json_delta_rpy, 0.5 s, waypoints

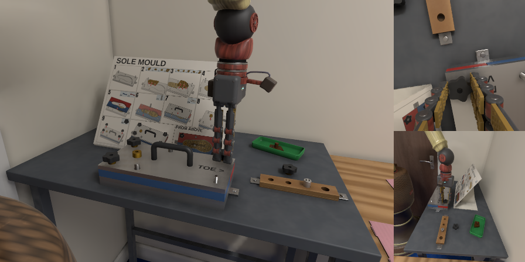R 540 -217 80, 1 0 -100, -98 19 -1, 33. Camera 17 -252 320, 92 19 -35, 21 -98 3

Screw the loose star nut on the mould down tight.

{"arm": {"position": {"x": -0.8, "y": 0.5, "z": 0.1}, "rotation": {"roll": 0.3, "pitch": 0.1, "yaw": -64.0}, "grip": 0.18}}
